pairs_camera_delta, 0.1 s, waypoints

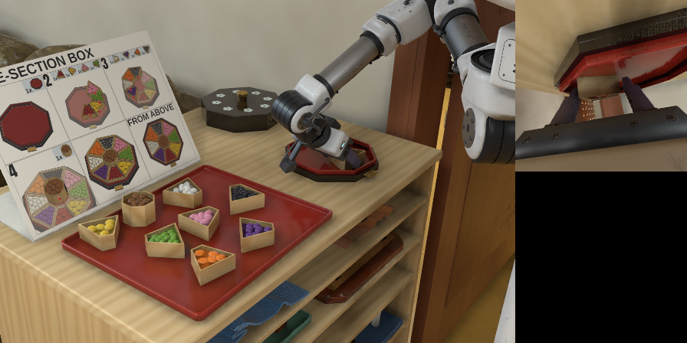R 177 -31 1374, 49 35 79, -73 -32 60, 68. Base. Camera 630, 1 -89 -46

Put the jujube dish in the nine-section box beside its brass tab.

position x=-1 y=+0 z=-1 rotation rx=-0.2 ry=+0.0 rz=+0.1 | base forward=+0 left=+0 turn_left=+0.0
